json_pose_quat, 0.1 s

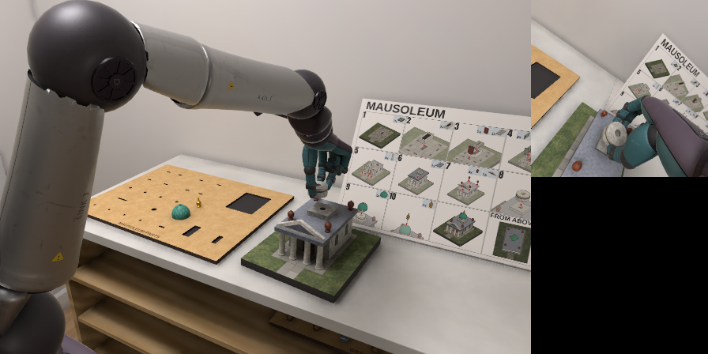R 587 -171 140, 1 1 -100, 100 -6 1, 33, tips 15 22 124, 24 71 126, 6 70 125, -10 43 56, -22 42 51. Base. Camera -121 -458 486, 79 46 -40, 50 -86 0
{"arm": {"position": [0.587, -0.171, 0.140], "rotation": [0.000, 0.729, 0.684, 0.004], "gripper": 0.033, "thumb": [0.015, 0.022, 0.124], "index": [0.024, 0.071, 0.126], "middle": [0.006, 0.070, 0.125], "ring": [-0.010, 0.043, 0.056], "little": [-0.022, 0.042, 0.051]}, "base": [0.000, 0.000, 0.000]}

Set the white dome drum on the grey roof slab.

{"arm": {"position": [0.587, -0.185, 0.126], "rotation": [0.000, 0.731, 0.683, 0.003], "gripper": 0.018, "thumb": [0.016, 0.032, 0.122], "index": [0.023, 0.065, 0.125], "middle": [0.006, 0.066, 0.124]}}
